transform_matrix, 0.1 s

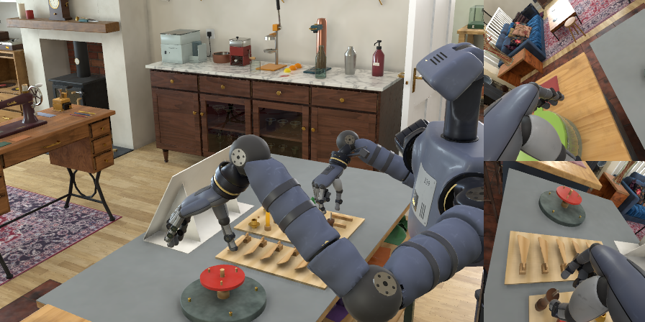R 272 -431 148, -10 18 -98, 87 49 0, 21, tips 15 21 124, 15 72 125, 6 43 74, -10 40 66, -22 39 60. L 610 225 392, 0 0 -100, -94 34 0, 96, tips 15 12 123, 21 -106 124, 4 -106 125, -13 -107 122, -28 -104 102. Base. Camera 511 1236 930, 2 -94 -35, -100 -1 -3
right matrix: -0.476 0.874 -0.099 0.272 0.855 0.486 0.179 -0.431 0.205 0.001 -0.979 0.148; gripper: 0.021; thumb: 0.015 0.021 0.124; index: 0.015 0.072 0.125; middle: 0.006 0.043 0.074; ring: -0.010 0.040 0.066; little: -0.022 0.039 0.060
left matrix: -0.343 -0.939 0.000 0.610 -0.939 0.343 -0.002 0.225 0.002 -0.001 -1.000 0.392; gripper: 0.096; thumb: 0.015 0.012 0.123; index: 0.021 -0.106 0.124; middle: 0.004 -0.106 0.125; ring: -0.013 -0.107 0.122; little: -0.028 -0.104 0.102
base: 0.000 0.000 0.000

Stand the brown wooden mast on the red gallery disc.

right matrix: -0.483 0.870 -0.101 0.271 0.851 0.493 0.179 -0.430 0.205 0.001 -0.979 0.125; gripper: 0.016; thumb: 0.015 0.025 0.124; index: 0.015 0.068 0.125; ring: -0.010 0.040 0.067; little: -0.021 0.039 0.060
